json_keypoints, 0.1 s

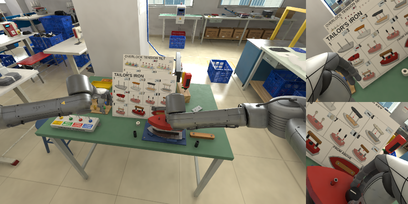R 662 -1 133, 0 1 -100, 100 0 0, 24, tips 15 29 134, 26 69 136, 6 69 135, -11 45 61. L 629 330 202, 0 0 -100, -100 0 0, 52, tips 13 -17 134, 26 -85 135, 7 -85 135, -11 -43 71. Base. Head 8 40. Camera 141 14 689, 75 10 -65, 14 -99 0
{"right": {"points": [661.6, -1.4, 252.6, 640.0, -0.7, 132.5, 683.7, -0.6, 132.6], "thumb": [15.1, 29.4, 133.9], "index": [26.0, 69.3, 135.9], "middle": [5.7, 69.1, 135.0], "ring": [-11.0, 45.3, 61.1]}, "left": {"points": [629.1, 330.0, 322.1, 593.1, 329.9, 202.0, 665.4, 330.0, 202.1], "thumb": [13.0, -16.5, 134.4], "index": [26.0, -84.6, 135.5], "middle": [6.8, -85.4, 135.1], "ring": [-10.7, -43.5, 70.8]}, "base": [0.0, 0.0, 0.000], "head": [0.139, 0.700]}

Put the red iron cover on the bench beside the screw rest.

{"right": {"points": [662.4, -1.2, 286.6, 647.8, -0.8, 166.6, 676.5, -0.7, 166.5], "thumb": [17.8, 56.5, 124.3], "index": [23.6, 53.3, 130.4], "middle": [5.6, 55.6, 129.2], "ring": [-11.0, 46.3, 60.1]}, "left": {"points": [629.0, 330.0, 322.1, 593.1, 330.0, 202.0, 665.4, 330.1, 202.1], "thumb": [13.2, -16.7, 134.2], "middle": [6.8, -85.1, 135.0], "ring": [-10.7, -43.5, 70.5]}, "base": [-0.1, 0.0, 0.000]}
